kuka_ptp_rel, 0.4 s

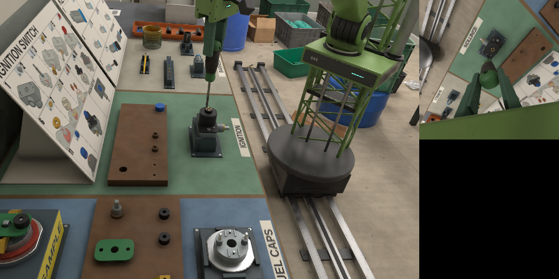R joints -1 45 63 0 72 83, 1032 22 241, 0 0 -100, 99 14 0, 32. Torso joints 591. Base. Camera 1637 496 559, -65 -48 -59, -65 75 11

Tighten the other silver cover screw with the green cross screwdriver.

PTP_REL {A1 -0.04, A2 -0.23, A3 -0.39, A4 -0.30, A5 0.57, A6 -0.07}
GRIP(0.4)
